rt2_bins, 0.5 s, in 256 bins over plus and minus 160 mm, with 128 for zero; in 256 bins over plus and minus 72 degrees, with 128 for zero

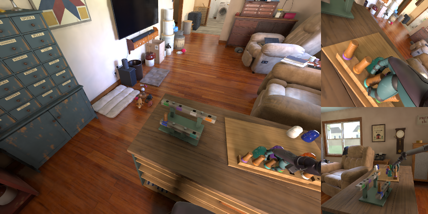R 500 -223 74, -1 0 -100, 89 46 -1, 34, tips 15 23 124, 23 72 125, 7 72 125, -10 40 66, -21 39 59. Base. Camera 17 185 736, 66 30 -69, 41 -91 0

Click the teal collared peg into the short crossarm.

0 128 128 128 128 128 128 186 128 134 127 128 124 127 128 124 127 128 128 128 128 128 127 128 128 128
